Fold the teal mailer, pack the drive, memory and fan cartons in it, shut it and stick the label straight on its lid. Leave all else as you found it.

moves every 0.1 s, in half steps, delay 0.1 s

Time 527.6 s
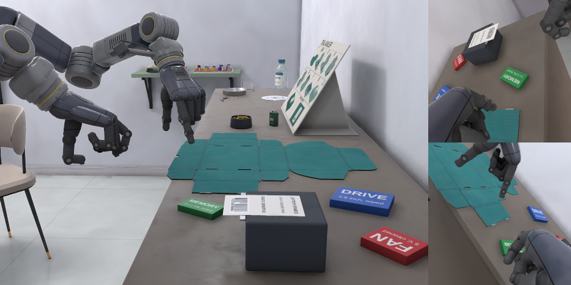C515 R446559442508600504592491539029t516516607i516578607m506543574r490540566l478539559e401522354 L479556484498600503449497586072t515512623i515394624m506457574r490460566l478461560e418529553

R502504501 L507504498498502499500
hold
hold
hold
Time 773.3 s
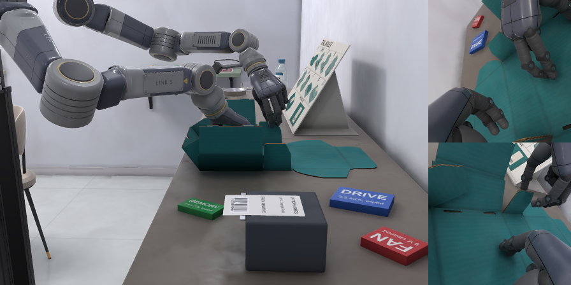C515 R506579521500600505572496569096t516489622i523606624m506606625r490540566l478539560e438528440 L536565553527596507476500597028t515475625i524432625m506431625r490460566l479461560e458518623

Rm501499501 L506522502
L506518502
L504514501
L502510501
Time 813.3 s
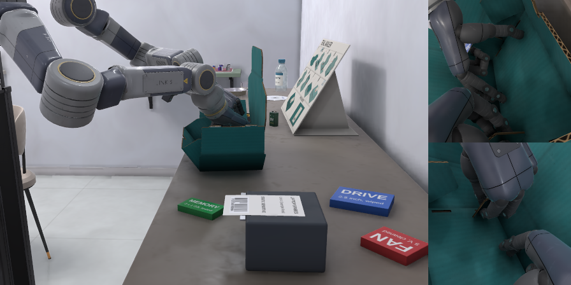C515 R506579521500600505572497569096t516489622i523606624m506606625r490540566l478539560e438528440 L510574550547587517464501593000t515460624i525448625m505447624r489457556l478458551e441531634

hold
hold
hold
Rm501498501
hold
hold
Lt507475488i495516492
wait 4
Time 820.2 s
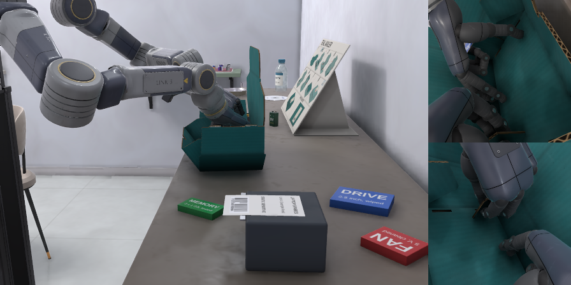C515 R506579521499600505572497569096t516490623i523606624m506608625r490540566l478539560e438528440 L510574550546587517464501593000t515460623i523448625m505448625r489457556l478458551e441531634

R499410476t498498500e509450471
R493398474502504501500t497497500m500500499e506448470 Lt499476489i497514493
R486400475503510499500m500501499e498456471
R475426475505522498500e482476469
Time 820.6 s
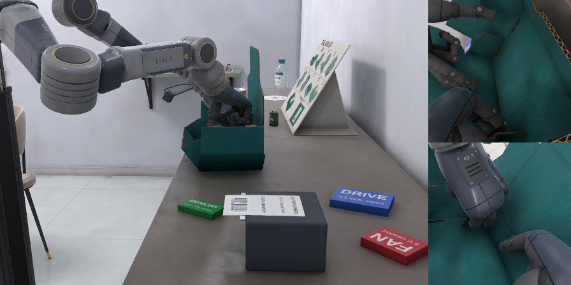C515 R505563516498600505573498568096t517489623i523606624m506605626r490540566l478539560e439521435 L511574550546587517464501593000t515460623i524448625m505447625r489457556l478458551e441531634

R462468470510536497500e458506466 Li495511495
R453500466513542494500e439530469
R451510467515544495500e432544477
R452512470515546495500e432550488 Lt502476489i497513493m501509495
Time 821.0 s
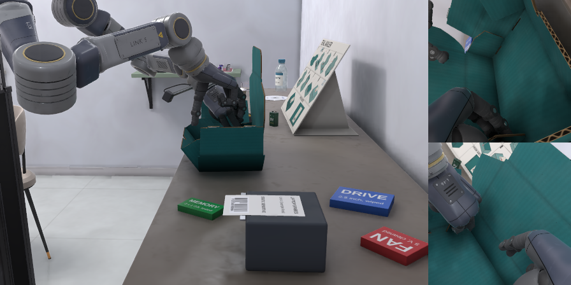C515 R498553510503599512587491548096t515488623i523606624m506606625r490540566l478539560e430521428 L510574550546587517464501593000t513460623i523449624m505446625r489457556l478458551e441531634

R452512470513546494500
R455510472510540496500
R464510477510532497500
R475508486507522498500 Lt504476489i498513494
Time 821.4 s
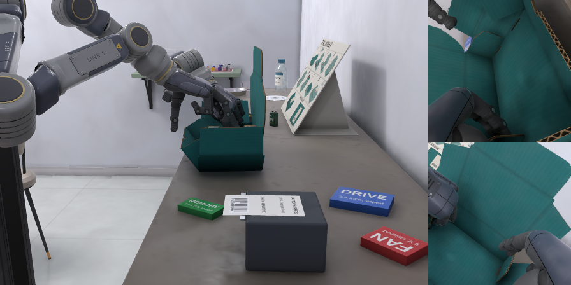C515 R488554504513597520597484516096t515488623i523606624m506606625r490540566l478539560e413534427 L510574550546587517464501593000t512460623i522449624m507447625r489457556l478458551e441531634

R490504494503510499500
R498504499
hold
hold
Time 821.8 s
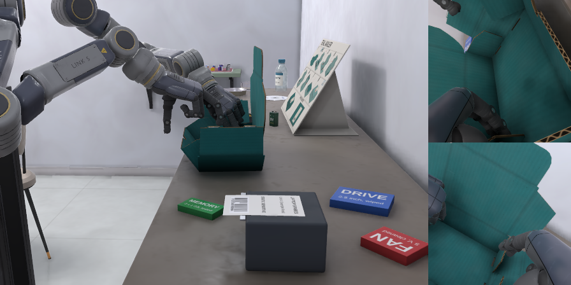C515 R485555502516596522598483505096t515488623i523606624m506606625r490540566l478539560e408538428 L510574550546587517464501593000t512460623i522449624m507447625r489457556l478458551e441531634

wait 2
Lt505476489
Ri499506497m498512497
Ri499505498m498513497
Ri500505498m498513496
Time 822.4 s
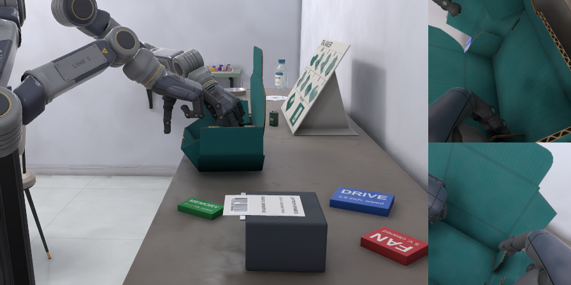C515 R485555502516596522598483505096t515488623i523607624m506610625r490540566l478539560e408538428 L510574550546587517464501593000t513460623i522449624m507447625r489457556l478458551e441531634

Ri500505498m499511496 Lt506476489m498510495
Ri500505497m500509496
Ri500505497m500507497
Ri500505497
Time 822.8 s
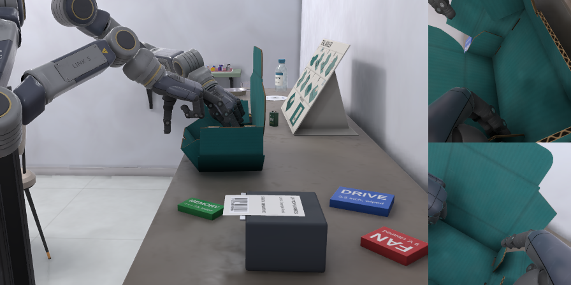C515 R485555502516596522598483505096t515488623i523613621m504626619r490540566l478539560e408538428 L510574550546587517464501593000t513460623i522449624m506447625r489457556l478458551e441531634

Rm500503499
Rm500503499
Ri501505497
Rm500503499
hold
Ri500505497m500502500
Rt499495499 Lt507475489i499512495
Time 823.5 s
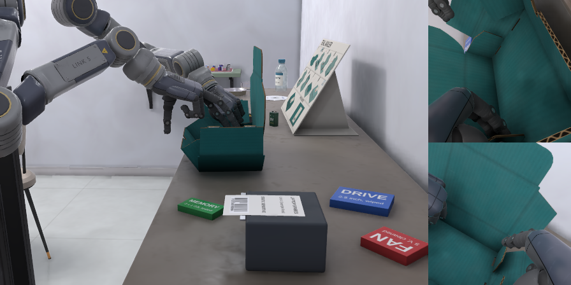C515 R485555502516596522598483505096t515488623i523614621m504634616r490540566l478539560e408538428 L510574550546587517464501593000t513460623i522449624m506447625r489457556l478458551e441531634

Rt499491497i500505497
Rt499492497
Ri501505497
hold
hold
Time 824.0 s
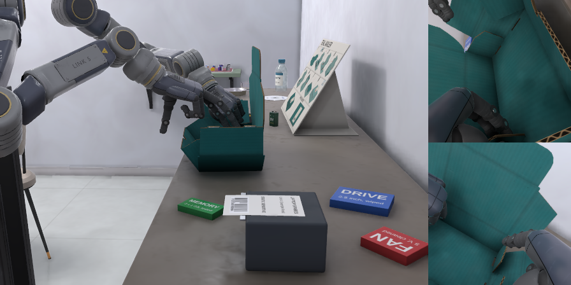C515 R485555502516596522598483505096t514479619i523616620m504635617r490540566l478539560e408538428 L510574550546587517464501593000t514460623i524449624m506447625r489457556l478458551e441531634

Ri500505497
hold
Ri500505497
Ri500505497
hold
Ri501505497 Lt507475488i497511495m499511494
Ri501505497
R500504500
R504512500i500505497
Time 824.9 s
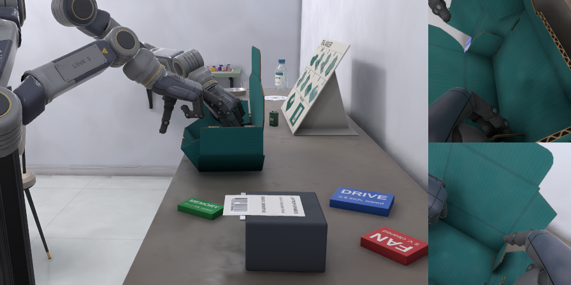C515 R485555502516596522598483505096t514479619i524621617m504635617r490540566l478539560e408538428 L510574550546587517464501593000t514460623i524449624m505447625r489457556l478458551e441531634

R510522502500502500500i500505497 Lt507475488m501510495
R516528502i500505497
R519532501500502500500i500505497e509504506
R519534501500504500500e509502506 Lm498511494
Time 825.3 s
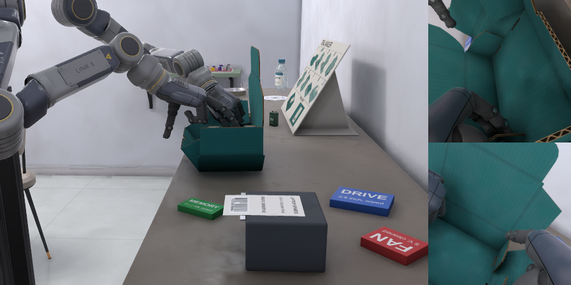C515 R488559502516596522598483505096t514479619i524626614m504635617r490540566l478539560e408539429 L510574550546587517464501593000t515460623i525449624m507447625r489457556l478458551e441531634

R519530501
R519524501499502504500i500502498
R514518501499500508500 Lt507475488m501510495
R506514500501500509500
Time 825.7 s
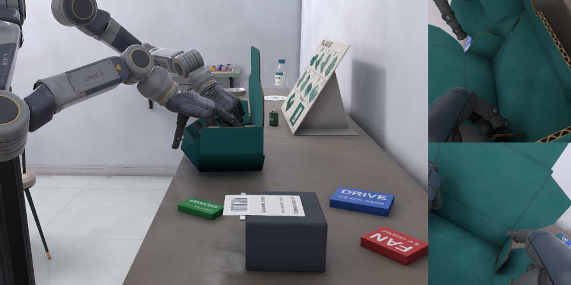C515 R492565502515597521599484503096t514479619i524628612m504635617r490540566l478539560e410540431 L510574550546587517464501593000t515460623i525449624m504447625r489457556l478458551e441531634

R500512500500500506500i501504497
hold
Lm499511494
R498502499i500501500
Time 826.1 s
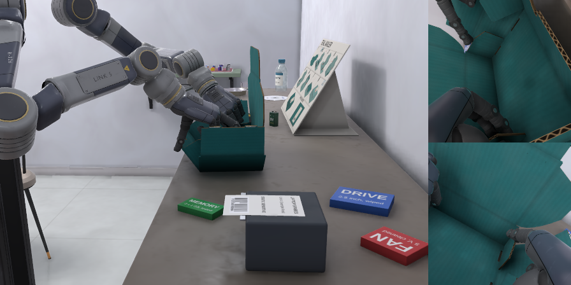C515 R493567502510597521599489503096t514479619i524629611m504635617r490540566l478539560e413539431 L510574550546587517464501593000t515460623i525448625m506446625r489457556l478458551e441531634

Rt500501500
Ri500499501
R498504499 Lm501510495
R498506499
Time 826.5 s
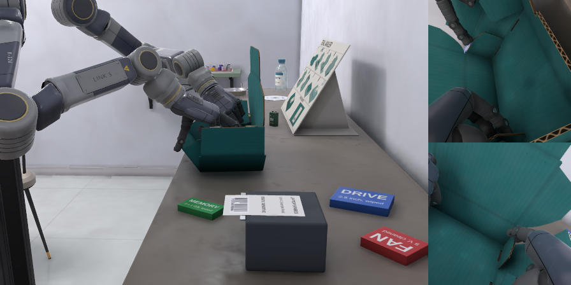C515 R493567502510597521599489503096t514479619i524630611m504635617r490540566l478539560e413539431 L510574550546587517464501593000t515460623i525448625m504447625r489457556l478458551e441531634

R500510500500500504500t500502501
R500510500500500506500t501504502m500499500
Rm499497502
R499508502m499493504
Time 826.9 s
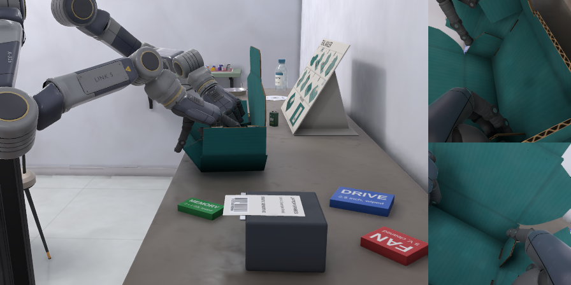C515 R493568502508597521600491503096t514480620i524629611m505638615r490540566l478539560e413539431 L510574550546587517464501593000t515460623i525448625m505447625r489457556l478458551e441531634

Rm498490506
Rm498488507 Li496512494m500511494
Rm497489507
hold
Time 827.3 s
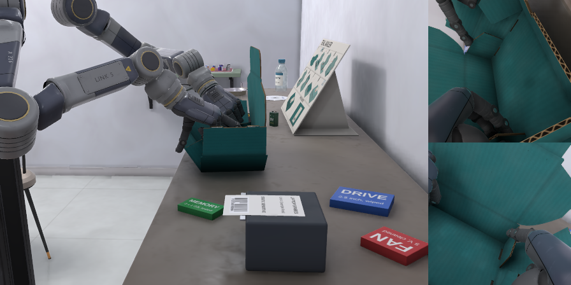C515 R494568502509597520599490503096t515481620i524629611m504636616r490540566l478539560e413539431 L510574550546587517464501593000t515460623i525448625m505447625r489457556l478458551e441531634

hold
R496512499
R496514499
hold
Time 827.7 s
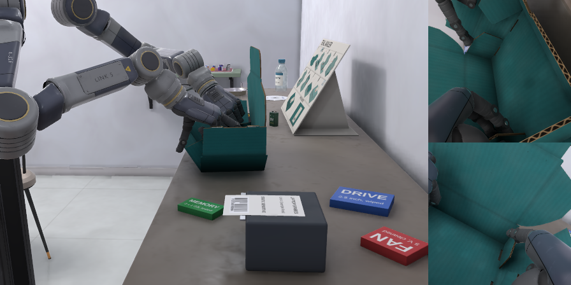C515 R494568502510597520599490503096t515481620i524629611m503635617r490540566l478539560e413539431 L510574550546587517464501593000t515460623i525448624m505447625r489457556l478458551e441531634

hold
Rt499498499m502500500
Rt500503501m504499500
Rm505498501
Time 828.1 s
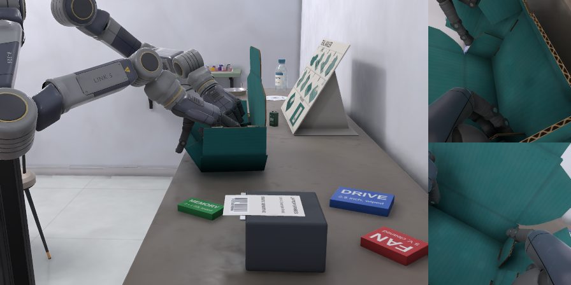C515 R494568502510597520599490503096t515481620i524629611m503637615r490540566l478539560e413539431 L510574550546587517464501593000t516460623i525448624m505447625r489457556l478458551e441531634

Rm501500500
R497508503t500502501m499494504
Rm497492506
Rm497491506
Rt500502501m497491506
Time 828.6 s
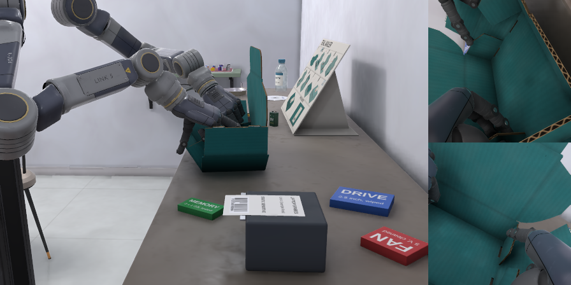C515 R494569502509597520599490503096t515483621i524629611m504639614r490540566l478539560e413539431 L510574550546587517464501593000t516460623i525448624m505447625r489457556l478458551e441531634

R497508501500500504500m498489507 Li495513494
Rm501489507
hold
hold
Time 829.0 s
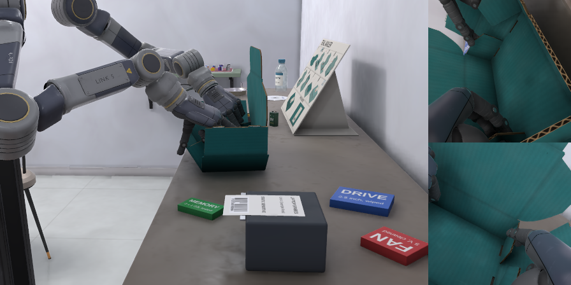C515 R494569502508598521600492502096t515484622i524629611m501629621r490540566l478539560e413539431 L511574550546587517464501593000t516460623i524448625m505447625r489457556l478458551e441531634

R497502501m504509494
Rm506509494
Rt500502501m503509494
Rm500505497
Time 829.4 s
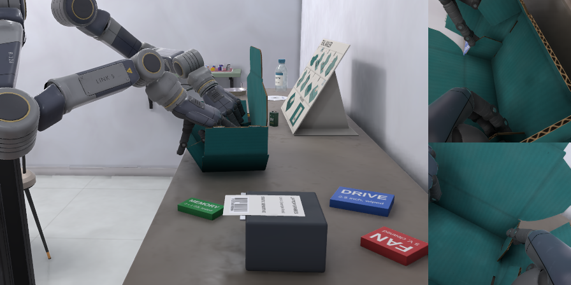C515 R493569502507598521600492503096t515485622i524629611m505633618r490540566l478539560e413539431 L510574550546587517464501593000t516460623i524448625m505447625r489457556l478458551e441531634

Rm498501499
R497498501m498499501
R497486501t500501500
R497478501497498497500
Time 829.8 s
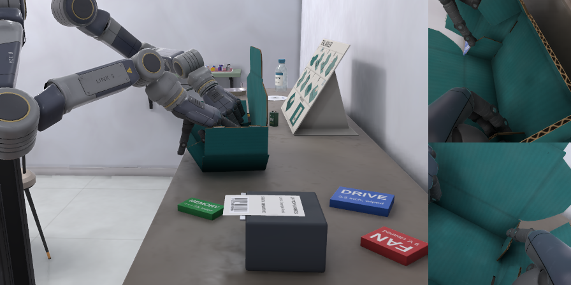C515 R493569502507598521600492503096t515486623i524629611m505636616r490540566l478539560e413539431 L510574550546587517464501593000t516460623i524448625m505447625r489457556l478458551e441531634

R504480501487496490500
R509486504481494488500
R507494505488496493500
hold
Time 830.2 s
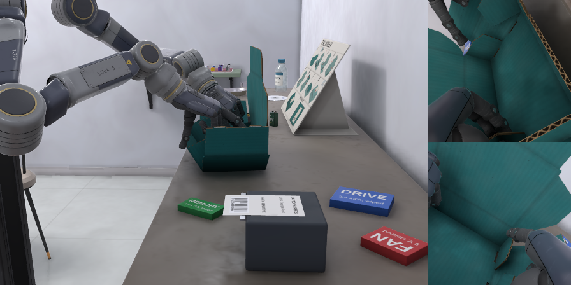C515 R495565502512598513599487506096t515487622i524629611m504635617r490540566l478539560e417537431 L510574550546587517464501593000t516460623i524448625m505447625r489457556l478458551e441531634

Rt500501501
hold
R498502499t500496498i500504496
Rt499493496
Rt499493496i501504496
Rt499493497i501504496
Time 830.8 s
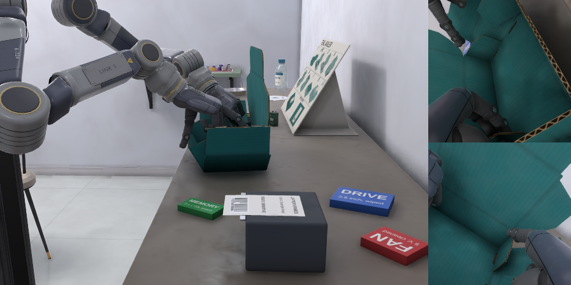C515 R495564502513599511599486507096t515483621i524630611m504635617r490540566l478539560e418537431 L510574550546587517464501593000t516460623i524448625m505447625r489457556l478458551e441531634

Rt499493498
Rt499494498
Rt500495498i500504496
hold
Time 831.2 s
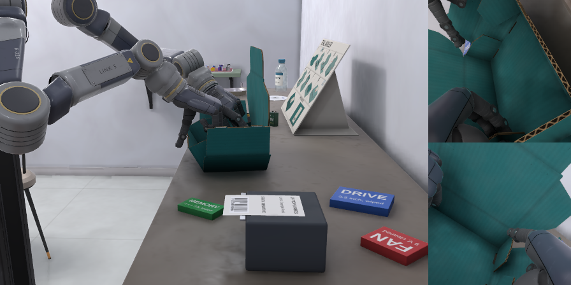C515 R495564502513598511599486507096t514475618i525631610m504635617r490540566l478539560e418537431 L510574550546587517464501593000t516460623i524448625m505447625r489457556l478458551e441531634

hold
Ri500504496
Rt499495497
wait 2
R503504499
R509508499499500502500
R512510498499498502500e516488498
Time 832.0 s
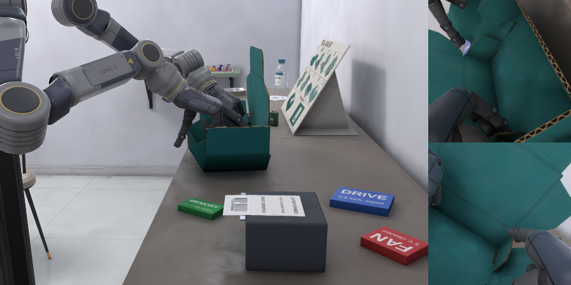C515 R496565502513599511599486507096t513472615i524632609m504635617r490540566l478539560e418537431 L510574550546587517464501593000t516460623i524448625m505447625r489457556l478458551e441531634

R511510500499498502500
R506512500
R503512499
R498510499
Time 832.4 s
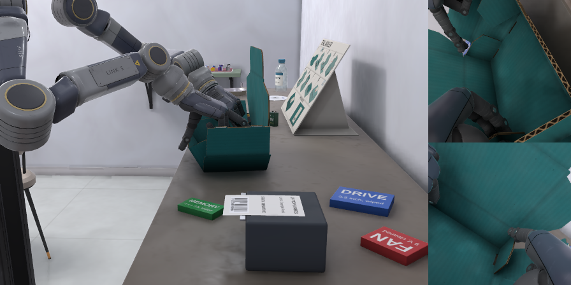C515 R498567502511599511599488508096t513472615i524632609m504635617r490540566l478539560e420536432 L510574550546587517464501593000t516460623i524448625m505447625r489457556l478458551e441531634

R498510499499500502500
hold
Rm500498501
Rm500496501
Rm499496502
R497504501m499495502
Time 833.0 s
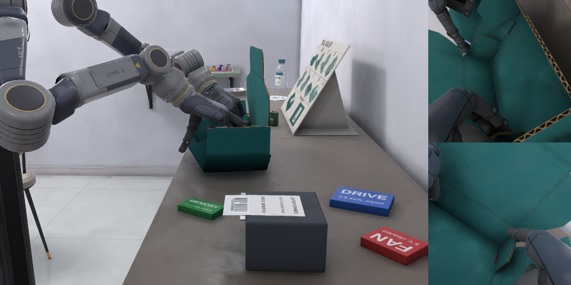C515 R498568502511599511599488508096t513472615i524632609m504635616r490540566l478539560e420536432 L510574550546587517464501593000t516460623i524448625m505447625r489457556l478458551e441531634

R497506501m499496503
R496508500501500503500m499496504
R494510500500500504500
R494510500m500494505
R494512500500500504500m501492505
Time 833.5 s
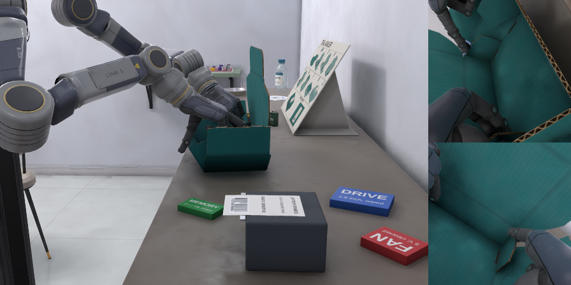C515 R497568502511599511599488508096t513472615i524632609m504637616r490540566l478539560e419537432 L510574550546587517464501593000t516460623i524448625m505447625r489457556l478458551e441531634

R494514500500500506500m501489506
Rm501490506
Rm501489506
Rm500488507
hold
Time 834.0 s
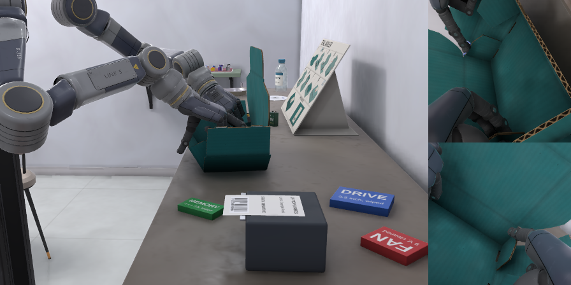C515 R497569502511599511599488508096t513472615i524632609m505638615r490540566l478539560e419537432 L510574550546587517464501593000t516460623i524448625m505447625r489457556l478458551e441531634

Rt501504502m499494504
Rt502514507m500498501
Rt502514507m500499501
Rt503517506m500493504
Rt504522506m500488507
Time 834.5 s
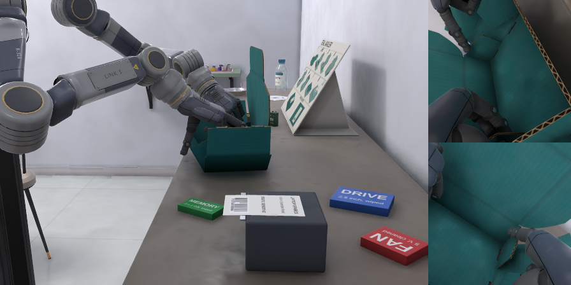C515 R496569502510599511599489508096t514481620i524632609m504641612r490540566l478539560e419537432 L510574550546587517464501593000t516460623i524448625m505447625r489457556l478458551e441531634

Rt504520506
Rm499489507 Li496515493
Rt502509502m498490506
Rt502509502m498492506
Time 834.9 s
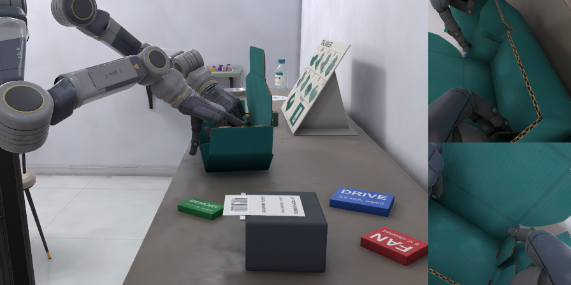C515 R497569502510599511599489508096t518500626i524632609m505637615r490540566l478539560e419537432 L511574550546587517464501593000t516460623i525448625m505447624r489457556l478458551e441531634

Rt503511501m497493505
hold
Rt502506499m501496502
Rt502507499m502494504
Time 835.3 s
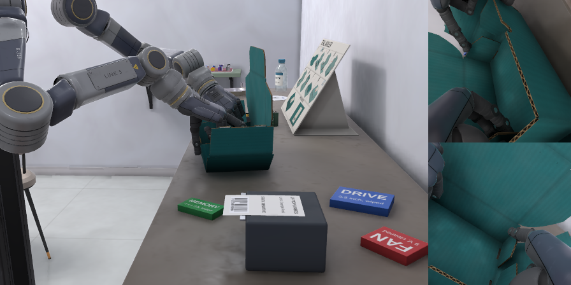C515 R497569502511599511599488509096t521511627i524632609m503638615r490540566l478539560e419537432 L510574550546587517464501593000t516460623i526448624m505448624r489457556l478458551e441531634

Rt502510499m503491506 Lt504481492i495512495m500507496
Rt502510499m502492506 L498506499t501493498i498504499m500503499
R498510499t502508500m501491506 L498504499t500501500i500499500m500499500
Rm500490507 Lt500502500i500498500m500498500
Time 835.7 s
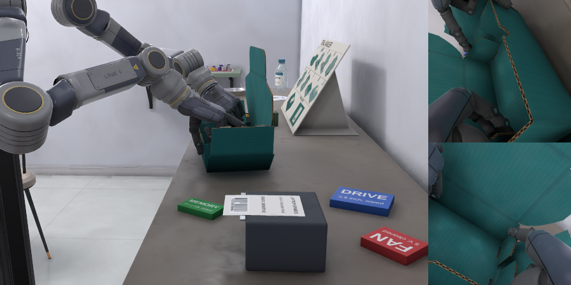C515 R497569502510599511599489508096t523518626i524632609m506639614r490540566l478539560e419537432 L510574550546587517464501593000t516462624i526448625m506447625r489457556l478458551e441531634

Rm498489507 L498502499t500502500i501496500m500496500
R496510500m497488507 L500500500t501503500i501495500m500495500
Rm496488507 L500494500t500512500i501487500m500488501r500502503l501502502
R496512499 L498478499t500514500i499488501m500489501r500501503l500501503
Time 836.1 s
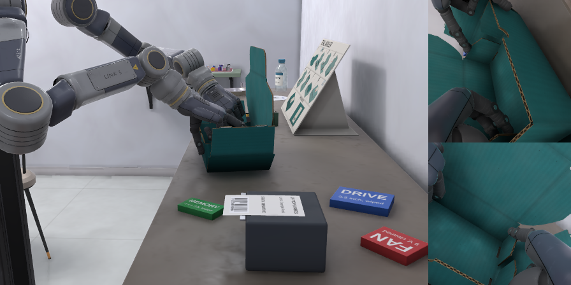C515 R497569502511599511599488508096t523520627i524632609m505639614r490540566l478539560e418537432 L511574550546587517464500593008t516465624i527443625m506442625r489457557l478458551e442531634

L495460496t499509500r501502507l501502505
L496450494t499502500i497497500l500501504
L496450494r500500503l500500502
L496450494r500500502l500500502
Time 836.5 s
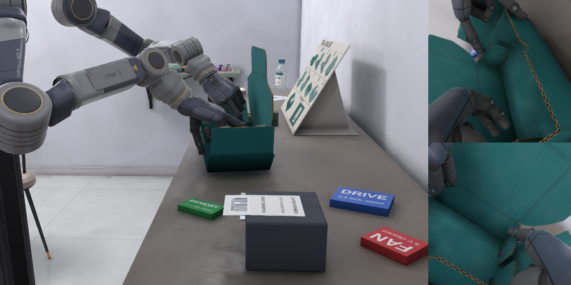C515 R497569502511599511599488509096t524520627i524632609m503638614r490540566l478539560e418537432 L510564549546587517464500593029t515476624i525432625m506432626r490460564l478461557e444527634

L497454497t500499500m501499500r500500502e520466504
L499472497
Ll500500501
hold
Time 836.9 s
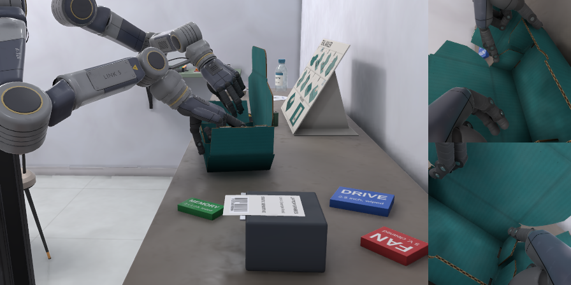C515 R497569502511599511599488509096t524520627i524632609m503638614r490540566l478539560e418537432 L510556548546587517464500593028t515475624i524432625m507432626r490459565l478461558e447522635

Ll501500501
hold
hold
L498502499
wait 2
L495472496t500509500i500491500m500491499
L490446498t500517500i500482500m500483499
L480450535495496502500t500519500i500481500m500481500
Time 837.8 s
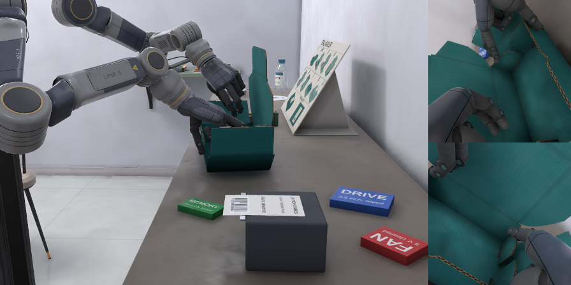C515 R497569502511599511599488509096t524520627i524632609m503639614r490540566l478539560e418537432 L509554548546587517464500593032t515477624i524430625m507429625r490459566l479461559e448521635

L470470576489490506500
L466488603486486509500e409508572
L466498607484486509500e397508564
L471504594480484512500
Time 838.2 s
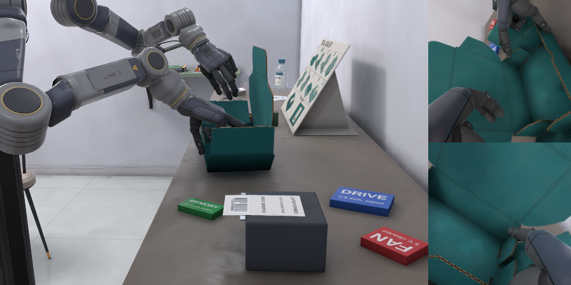C515 R497569502511599511599488509096t524521627i524633609m502639614r490540566l478539560e418537432 L503546562542590514458506591069t515495624i524411625m507411625r490459566l479461559e436520645

L478504577477480515500
Rm503495504 L489504554474476516500
Rm505491506 L498506532472474517500
Rm505489507 L503508519471474519500
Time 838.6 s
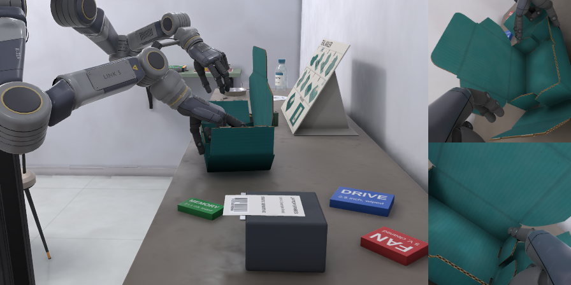C515 R497569502511599511599488508096t524521627i524633608m503639614r490540566l478539560e418537432 L498546579532595502444517581070t515496624i524411625m507410625r490459566l479461559e417526652

L505506515471474519500
Rm502488507 L506506513470474516500e483516493
Rm499488507 L504506510470474516500
L504506510469474518500
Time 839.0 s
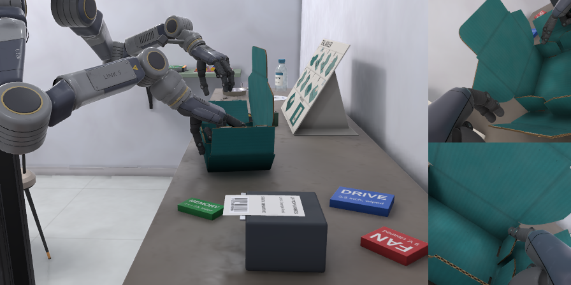C515 R497569502511599511599488508096t524521627i524633608m507639614r490540566l478539560e418537432 L499547582520597485427525564070t515496624i524411625m507410625r490459566l479461559e411531650

L504508510471474519500
L505508509472474517500
L506506507470474516500
L505508509470474516500
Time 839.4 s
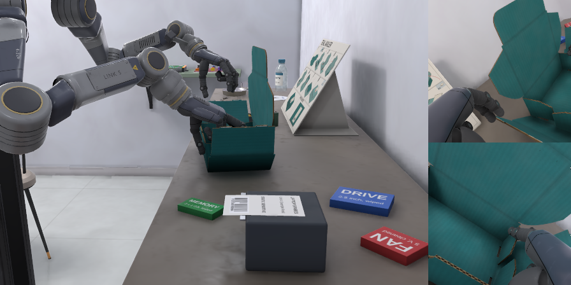C515 R497569502511599511599488508096t524521627i524633608m506638614r490540566l478539560e418537432 L500548584512593466413526541070t515496624i524411625m507410625r490459566l479461559e407536646

L503508510469474518500
L503508508469474518500e485516488
L503508508472474517500
L503508508477478515500
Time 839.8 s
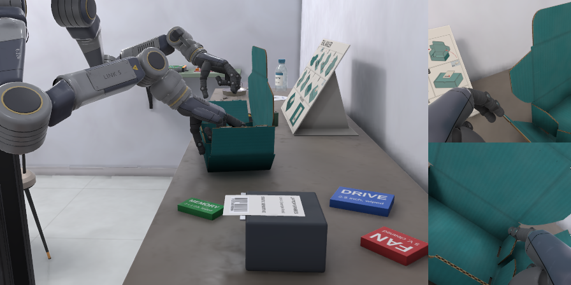C515 R497569502511599511599488508096t524521627i524633608m506638614r490540566l478539560e418537432 L501549585509584446404521517070t515496624i524411625m507410625r490459566l479461559e403542642

L502506505483484510500
L499504502490490504500
hold
L498502499500500500500
